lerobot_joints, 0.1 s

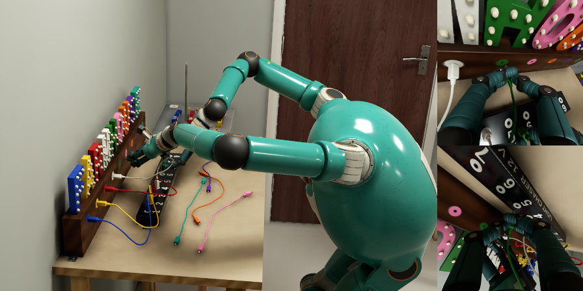R joints 130 55 -98 109 61 -54 -46, 610 -19 938, 63 25 -74, -68 63 -37, 0, tips 0 -7 144, 12 -3 142, -12 13 148. L joints 122 54 -92 91 -123 35 -9, 710 6 967, 70 -43 -56, -29 -90 33, 0, tips 0 7 144, 12 4 143, -12 -13 147. Torso joints 385. Base. Camera 308 1719 1744, 7 -92 -39, -100 -9 3
{"right_j1.pos": 130.5, "right_j2.pos": 55.1, "right_j3.pos": -98.3, "right_j4.pos": 109.1, "right_j5.pos": 61.5, "right_j6.pos": -53.8, "right_j7.pos": -46.4, "right_grip.pos": 0, "right_thumb_x.pos": 0.0, "right_thumb_y.pos": -6.8, "right_thumb_z.pos": 143.9, "right_index_x.pos": 11.5, "right_index_y.pos": -2.8, "right_index_z.pos": 141.8, "right_middle_x.pos": -11.5, "right_middle_y.pos": 13.1, "right_middle_z.pos": 147.7, "left_j1.pos": 121.7, "left_j2.pos": 53.5, "left_j3.pos": -92.0, "left_j4.pos": 91.2, "left_j5.pos": -123.2, "left_j6.pos": 35.4, "left_j7.pos": -8.6, "left_grip.pos": 0, "left_thumb_x.pos": 0.0, "left_thumb_y.pos": 7.5, "left_thumb_z.pos": 143.6, "left_index_x.pos": 11.5, "left_index_y.pos": 4.0, "left_index_z.pos": 143.3, "left_middle_x.pos": -11.5, "left_middle_y.pos": -12.9, "left_middle_z.pos": 147.1, "t1.pos": 385.2, "forward.pos": 0.0, "left.pos": 0.0, "turn_left.pos": 0.0}

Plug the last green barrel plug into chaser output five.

{"right_j1.pos": 127.2, "right_j2.pos": 55.5, "right_j3.pos": -97.2, "right_j4.pos": 108.7, "right_j5.pos": 57.8, "right_j6.pos": -51.1, "right_j7.pos": -41.5, "right_grip.pos": 0, "right_thumb_x.pos": 0.0, "right_thumb_y.pos": 17.3, "right_thumb_z.pos": 129.7, "right_index_x.pos": 11.5, "right_index_y.pos": -15.2, "right_index_z.pos": 133.8, "right_middle_x.pos": -11.5, "right_middle_y.pos": -19.8, "right_middle_z.pos": 128.7, "left_j1.pos": 118.3, "left_j2.pos": 53.4, "left_j3.pos": -90.6, "left_j4.pos": 91.7, "left_j5.pos": -129.7, "left_j6.pos": 34.2, "left_j7.pos": -4.6, "left_grip.pos": 0, "left_thumb_x.pos": 0.0, "left_thumb_y.pos": -10.5, "left_thumb_z.pos": 133.6, "left_index_x.pos": 11.5, "left_index_y.pos": 13.9, "left_index_z.pos": 137.3, "left_middle_x.pos": -11.5, "left_middle_y.pos": 9.1, "left_middle_z.pos": 137.1, "t1.pos": 385.3, "forward.pos": 0.1, "left.pos": 0.0, "turn_left.pos": 0.0}
